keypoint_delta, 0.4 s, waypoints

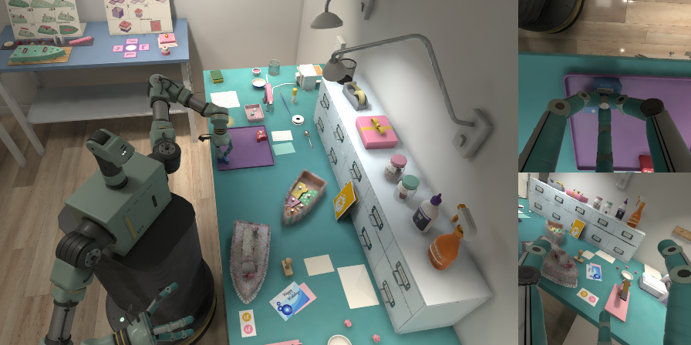R -178 1029 353, 88 7 48, 47 12 -88, 142, tips 0 -82 147, 71 41 147, -71 41 147. L -135 1252 1186, 0 100 1, -67 0 75, 11, tips 0 14 146, 12 -7 146, -12 -7 146. Base. Camera 1304, 3 76 65, 100 -3 0

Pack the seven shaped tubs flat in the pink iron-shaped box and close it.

R500500500500500500500500500 L501480500507500492493500508t500486493i483511489m518510489 B500500500
